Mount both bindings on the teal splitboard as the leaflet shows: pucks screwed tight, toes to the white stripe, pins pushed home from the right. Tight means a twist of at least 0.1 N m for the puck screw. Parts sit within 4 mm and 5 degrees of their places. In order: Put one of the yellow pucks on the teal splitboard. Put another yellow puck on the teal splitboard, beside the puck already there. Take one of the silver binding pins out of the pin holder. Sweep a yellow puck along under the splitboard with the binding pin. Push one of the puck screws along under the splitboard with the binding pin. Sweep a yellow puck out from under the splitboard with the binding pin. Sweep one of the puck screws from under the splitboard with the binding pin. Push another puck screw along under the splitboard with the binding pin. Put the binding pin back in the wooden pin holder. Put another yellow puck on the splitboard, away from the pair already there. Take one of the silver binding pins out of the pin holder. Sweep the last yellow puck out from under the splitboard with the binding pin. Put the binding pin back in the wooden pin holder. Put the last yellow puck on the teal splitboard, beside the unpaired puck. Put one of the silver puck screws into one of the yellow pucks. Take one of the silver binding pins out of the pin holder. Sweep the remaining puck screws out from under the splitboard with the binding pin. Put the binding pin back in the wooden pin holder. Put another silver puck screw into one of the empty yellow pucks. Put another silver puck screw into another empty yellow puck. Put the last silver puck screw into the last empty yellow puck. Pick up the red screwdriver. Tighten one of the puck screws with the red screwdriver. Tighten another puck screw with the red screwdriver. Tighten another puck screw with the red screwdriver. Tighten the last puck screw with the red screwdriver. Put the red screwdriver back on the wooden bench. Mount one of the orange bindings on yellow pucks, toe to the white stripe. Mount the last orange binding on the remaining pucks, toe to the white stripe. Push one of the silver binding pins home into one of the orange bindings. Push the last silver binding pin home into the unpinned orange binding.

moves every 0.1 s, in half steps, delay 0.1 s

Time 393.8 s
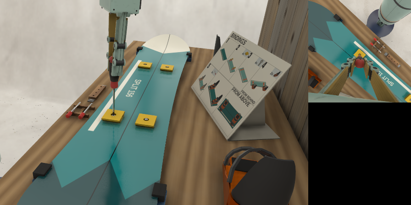C527 R473573458495600497459501591031e384417473

hold
R500502498501502496500
R500502498501502494500
hold
R502502500501500494500
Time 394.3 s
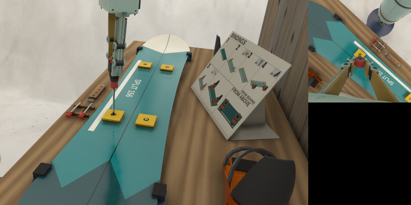C527 R473573458497600498460500592031e384416472

hold
R500502500501500494500
hold
R500502500501500494500
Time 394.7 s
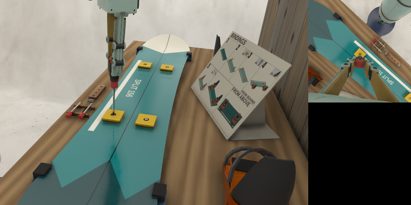C527 R473573458499600498459501591031e382416472

hold
R500502500501502494500
hold
R502502500500500498500
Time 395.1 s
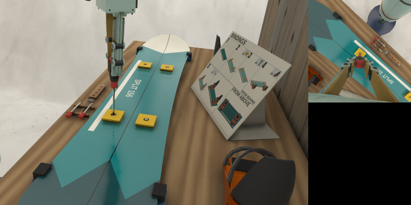C527 R473573458501600499460501592031e381415472

R502502500500500500500
hold
hold
hold
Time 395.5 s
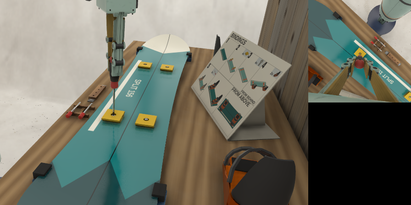C527 R473573458501600499460501592031e381415472

hold
R502494500498486500500
R500486500498470500500
R498486502498448498500
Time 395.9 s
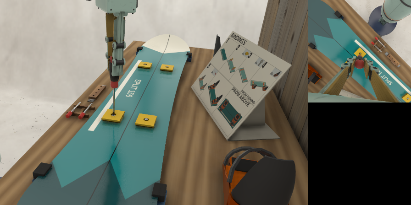C527 R473572458501600499453501588031e381415472

R498494502500430498500
R498500502500422500500
R498500502500420502500
R498500502500420500500
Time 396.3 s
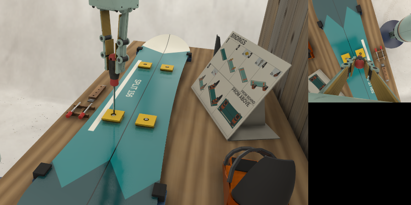C527 R473571458502600499416502554031e379414473

R498500500500420500500
R496500499500420500500
R496500499500418500500
R498500500500420500500
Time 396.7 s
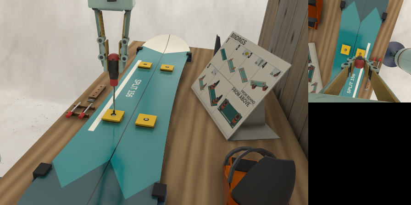C527 R472571458502600500400502497031e378414472

R498500500500422500500
R498504498500440500500
R498514498500470500500
R500516500500510500500
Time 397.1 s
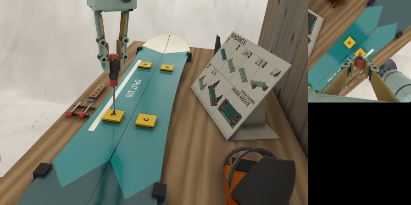C527 R472572458502600501414503450031e378414472

R502512502500548500500
R502512502500572500500
R504512501500578500500
R502512500502578500500
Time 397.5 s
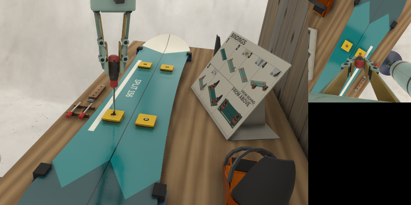C527 R472573458502600500401502484031e379414472

R502512500502558500500
hold
hold
hold
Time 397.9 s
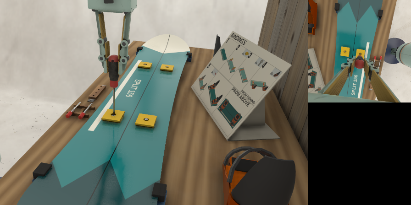C527 R472573458502600499401502516031e379415472

R500500502500502500500
R500492502498496500500
R498490502500468500500
R498494500500438500500
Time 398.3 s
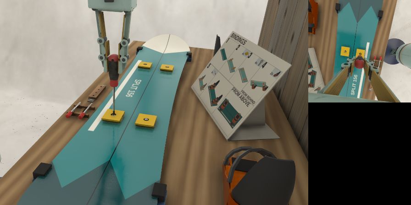C527 R472572459502600499401502512031e379415473

R498500500500426500500
R498500500500424500500
R496498497500422500500
R496500497500422500500
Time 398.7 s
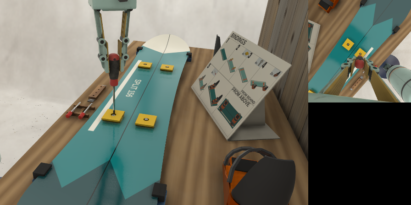C527 R472571458502600500409502458031e378414472

R498500498500422500500
R498500498500422500500
R499500496500422500500
R499500496498420500500
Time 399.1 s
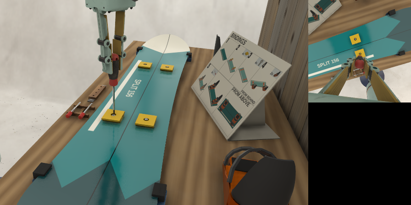C527 R471571458502600502448502415031e378414472

R501500496498420500500
R500498498500438500500
R500500498500470500500
R500500500500492500500
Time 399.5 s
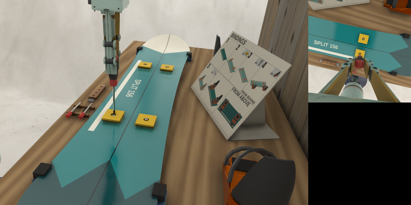C527 R471571457501600502495502400031e378414471

hold
hold
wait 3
R498508502502498500500
R496516501502504500500
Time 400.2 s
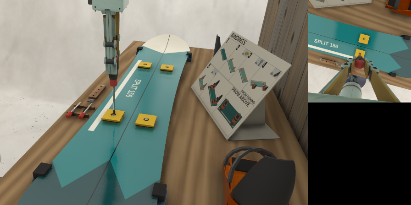C527 R471571457501600502496502400031e378414471

R498514502502534500500
R497504504502564500500
R499502504502578500500
R499502504502580500500
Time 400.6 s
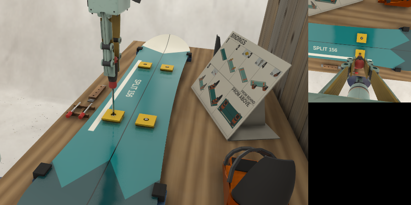C527 R471573458502600502473503404031e379415471

R501502504502566500500
R502502502502536500500
hold
hold
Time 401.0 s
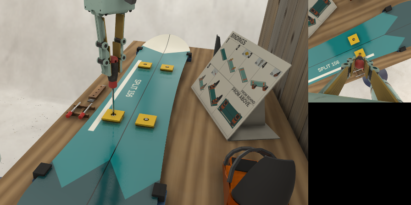C527 R471573458503600501433502426031e378414472

hold
R500492500500486500500
R500484500500470500500
R498486498500448500500
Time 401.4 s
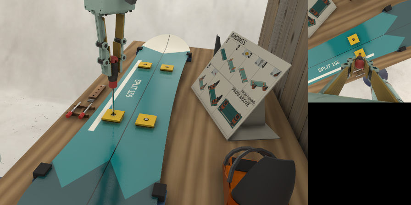C527 R471573458502600501436502424031e378414472

R498496498500432500500
R500500498500424500500
R501500496500422500500
R501500496500420500500
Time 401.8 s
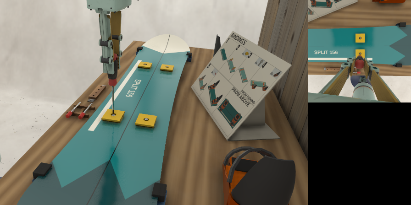C527 R471571458502600502476503403031e378414471

R501500496500420500500
R500498498498420500500
R500498498498418500500
R502500498500418500500
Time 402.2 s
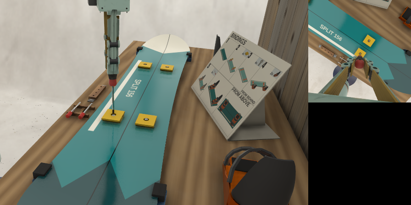C527 R471571457500600503535503406031e379414471

R503502496500416500500
R502506498500438500500
R500514500500472500500
R500516500500516500500
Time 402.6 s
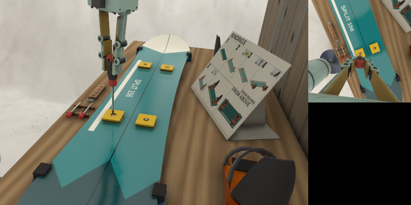C527 R471572457499600502580503440031e380415471

R498510502500554500500
R498510502500578500500
R495504503500584500500
R497504504502584502500
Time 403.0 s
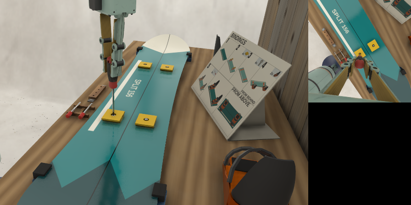C527 R471573457501600502552501415031e379415471

R499504504502584502500
R499504504502586502500
R499504504502588500500
R499504504502588500500
